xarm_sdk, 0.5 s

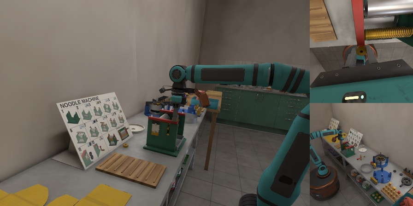R 479 -83 197, 0 0 -100, 10 -100 0, 29. Base. Camera 333 782 455, 28 -94 -21, -95 -31 8
arm.set_servo_cartesian([479.3, -83.4, 196.8, 179.8, 0.2, 5.6])
arm.set_gripper_position(222)
base.move(0.0, 0.0, 0.0)

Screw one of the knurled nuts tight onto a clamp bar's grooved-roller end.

arm.set_servo_cartesian([479.2, -84.1, 196.9, 179.8, 0.3, -1.4])
arm.set_gripper_position(287)
base.move(0.0, 0.1, 0.0)
